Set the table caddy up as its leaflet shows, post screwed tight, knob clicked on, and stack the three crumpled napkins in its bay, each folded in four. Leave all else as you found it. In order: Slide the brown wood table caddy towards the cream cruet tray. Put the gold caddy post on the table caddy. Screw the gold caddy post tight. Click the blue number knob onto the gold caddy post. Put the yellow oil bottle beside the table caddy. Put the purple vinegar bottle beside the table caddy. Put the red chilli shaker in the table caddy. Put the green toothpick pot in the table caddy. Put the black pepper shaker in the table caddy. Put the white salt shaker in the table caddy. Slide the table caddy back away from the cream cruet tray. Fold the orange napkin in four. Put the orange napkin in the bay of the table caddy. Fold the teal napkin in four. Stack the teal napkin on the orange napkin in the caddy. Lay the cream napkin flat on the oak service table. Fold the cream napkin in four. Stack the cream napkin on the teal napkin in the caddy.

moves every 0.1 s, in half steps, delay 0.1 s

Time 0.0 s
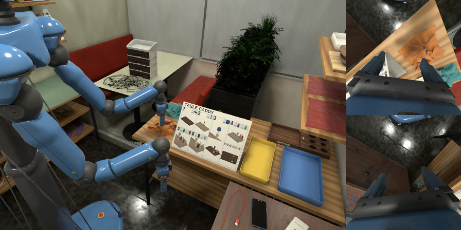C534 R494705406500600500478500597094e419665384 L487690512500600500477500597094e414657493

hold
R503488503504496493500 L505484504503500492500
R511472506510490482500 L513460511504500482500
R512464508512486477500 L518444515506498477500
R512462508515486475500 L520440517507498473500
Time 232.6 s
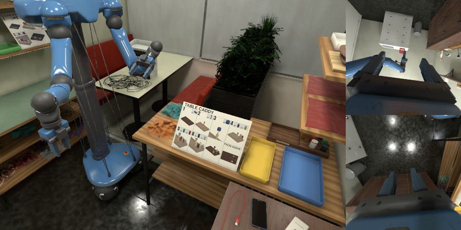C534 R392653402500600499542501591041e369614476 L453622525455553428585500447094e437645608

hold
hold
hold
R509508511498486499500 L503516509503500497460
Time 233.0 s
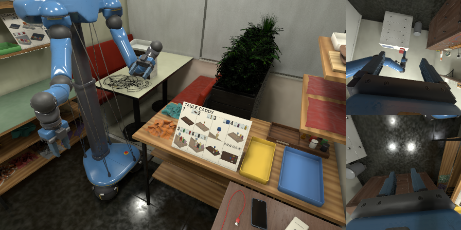C534 R392653401500600500542500591041e369614476 L453622525455553428585500447094e437645608

R516516522494470498500 L509534518508498494460
R520520530492466497500 L511540518511498493460
R521520532494466498500 L511538518510498491500
R521520532494464498500 L511538518510498491460
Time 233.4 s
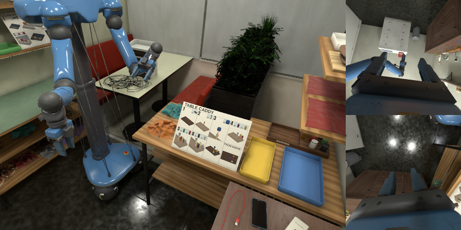C534 R395656406502600496522504597041e369621480 L455629528458559431585499448077e436646610

R521520532494464498500 L509540518511500493470
R522522535494466498500 L509538518511500493500
R525522538494466498500 L511538518510498491500
R526520542494466498500 L511538518510498491500
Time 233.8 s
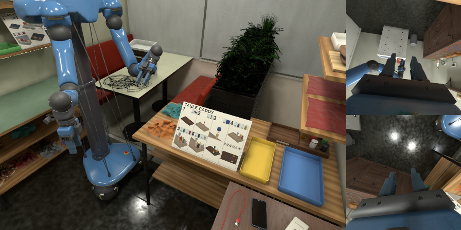C534 R401662415505599492492509599041e370632489 L457639533464567436586498449040e433649613

R525520544494466498500 L508538520511498493500
R525522544494466498500 L508538520511498493500
R526522547494466498500 L511538518510498491500
R528522549494466498500 L511538518510498491500
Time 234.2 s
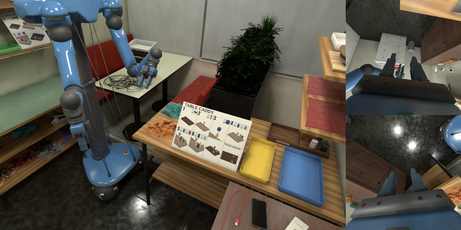C534 R406666424509599489470513594041e370638496 L459646536468573440586497450040e431651615

R528522549494466498500 L511538518511498493500
R529522552494466498500 L511538518511498493500
R528522554494466498500 L511538518509498492500
R530522554494466498500 L509538518510498491500
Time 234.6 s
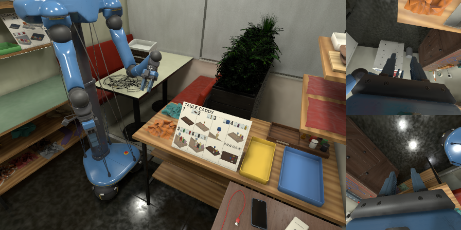C534 R412671435513598487446518582041e370645505 L461655540473579446587495451040e429652617

R531522557495466496500 L509538518511498491500
R531522557495466496500 L509538518509500492500
R531522559494466498500 L510538520509500492500
R531522559494466498500 L510538520511498491500
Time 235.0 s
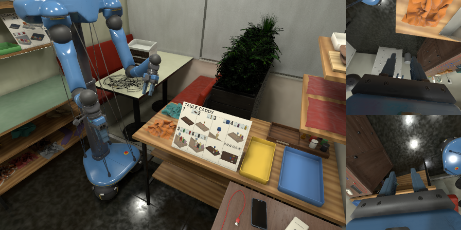C534 R419676448519597487427523564041e369651515 L463664544478585451587494451040e426654620

R532524561494468498500 L511536518510498491500
R536526569498478499500 L511538518509498492500
R539528579502488501500 L511538518511498493500
R540528583504494501500 L511536518511498493500
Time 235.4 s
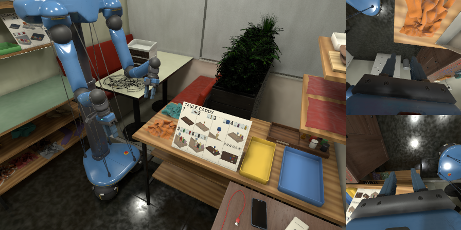C534 R427682462522597488416525548041e367655525 L466672548484589458587492451040e424656622

R539528585506498500500 L509536518509498492500
R539528585508500501500 L509538518510498491500
R540526587506500502500 L511538518510498491500
R540524587506498502500 L511536518509498492500
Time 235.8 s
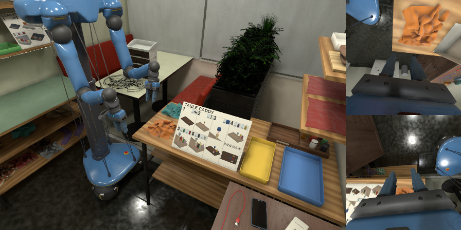C534 R436688481521598493415522547041e366658533 L468681552491593465587491452040e421657624

R538526587506498502500 L510536520511498493500
R538526587506500502500 L510536520511498491500
R538524587506500502500 L511536518510498491500
R538524589506498500500 L511538518509500492500
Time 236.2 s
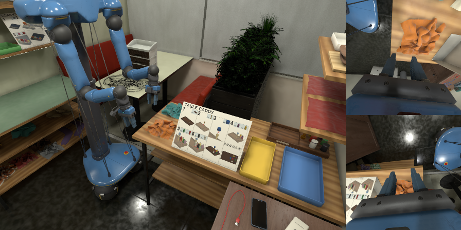C534 R444694501519598496414518548041e366659540 L471689557497596472587489452040e419658626

R538524589506500500500 L511536518509500492500
R538522587504500501500 L510536520509498492500
R538522587504498501500 L511536518510498491500
R538522587506498502500 L511536518511498491500
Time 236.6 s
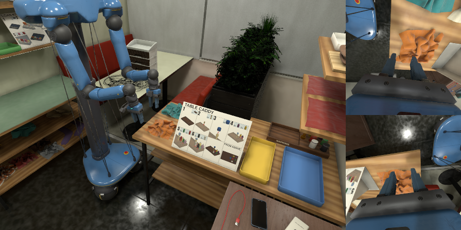C534 R453699520518598499414516548041e368659545 L473697561502598479587487452040e417659628

R536520582 L509534518509498492500
R521512549504500499500 L505520510506498496500
R505504516503500499500
L498498499
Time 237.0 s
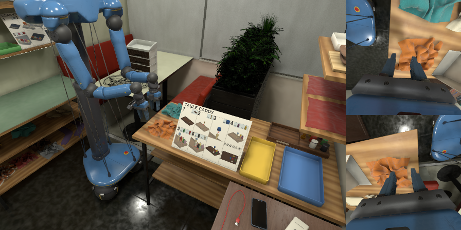C534 R459703534517599502413514548041e371659548 L475703564507599485587486453040e415660629

R499498497
hold
L500500500
hold
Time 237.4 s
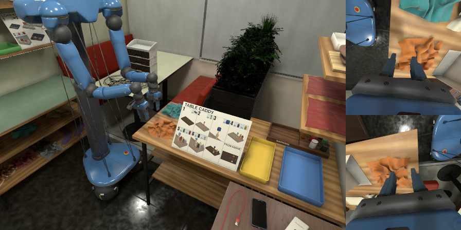C534 R458703534517598502413514548041e371659548 L474703564507599485587486453040e415660629

hold
hold
R499498497
hold
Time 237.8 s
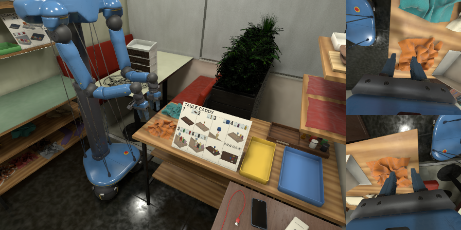C534 R459703534517598502413514548041e371659548 L474703564507599485587486453040e415660629

R500500500
R503508499499504502495 L504504499501494503496
R507524498500510506500 L511510499505482504500
R509534499501514511500 L513518498507472504500
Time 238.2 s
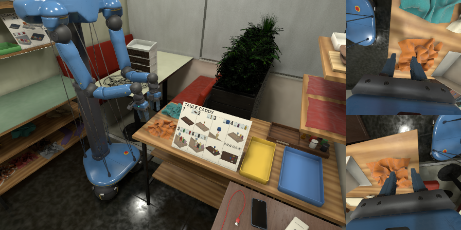C534 R459704534516599502414513550039e372659548 L475704564506599486589488456039e416659628

R509538497500516513500 L514524496506470506500
R508536496501518511500 L511528498506470506500
R505536497501518511500 L511530499506470506500
R503536499499516510500 L506534500506470506500
